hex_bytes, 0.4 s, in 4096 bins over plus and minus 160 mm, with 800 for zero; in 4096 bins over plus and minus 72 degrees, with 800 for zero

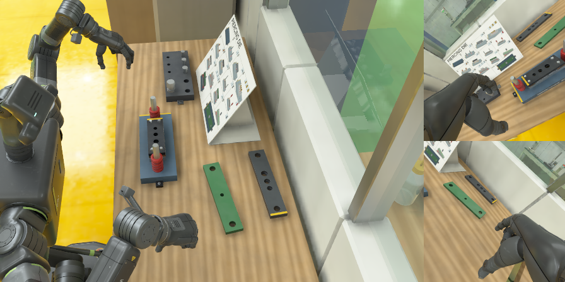R -72 965 545, -6 99 9, 87 1 50, 59, tips 15 -4 125, 15 97 126, 6 44 74, -10 40 66, -22 39 60. L -309 903 1159, 0 100 0, -99 0 -13, 68, tips 15 -6 125, 24 -89 126, 7 -89 126, -10 -40 66, -22 -39 60. Base. Camera 1163, 1 74 67, 100 -1 0

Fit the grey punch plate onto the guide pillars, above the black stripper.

839D579FD7DE91D8966B38047FE7E780081A7F28028008137F380080D80D80080DB4439E9D47FE7F97EA2FC800800800800800800800800800800800800800800800800800800
